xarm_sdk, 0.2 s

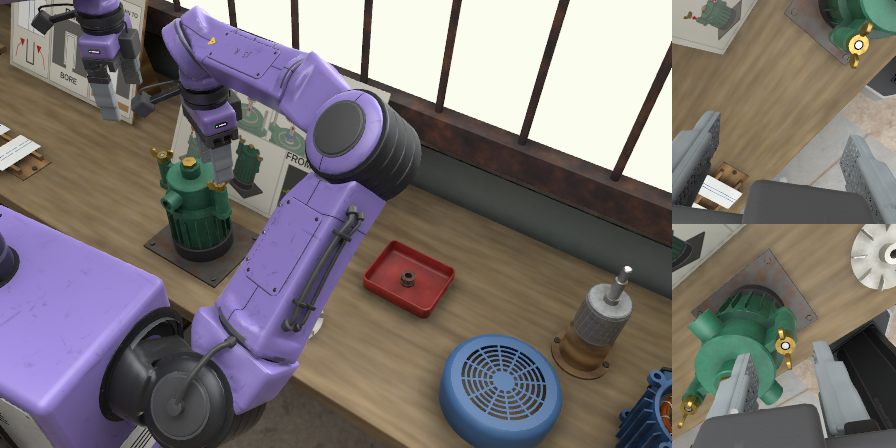R 428 0 222, 0 0 -100, -53 -85 0, 44. L 467 209 257, 0 0 -100, -93 -36 0, 94. Base. Camera -149 -490 863, 62 30 -72, 46 -89 2
right.set_servo_cartesian([427.8, 0.1, 222.2, -179.8, 0.1, -32.1])
right.set_gripper_position(399)
left.set_servo_cartesian([466.7, 209.2, 257.4, 179.9, 0.0, -68.9])
left.set_gripper_position(850)
base.move(0.0, 0.0, 0.0)

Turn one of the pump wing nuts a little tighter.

right.set_servo_cartesian([427.6, -0.4, 218.6, -179.8, 0.1, -32.1])
left.set_servo_cartesian([466.7, 209.4, 257.1, 179.9, 0.0, -68.9])
